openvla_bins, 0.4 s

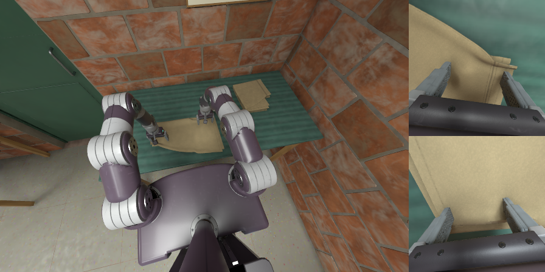R 7 -106 1019, 0 46 89, -98 16 -8, 92. L -300 23 926, 0 46 89, -99 9 -5, 92. Base. Camera 1653, 0 -46 -89

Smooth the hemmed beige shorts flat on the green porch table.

128 127 125 128 128 128 251 128 128 131 128 128 128 250 128 128 128
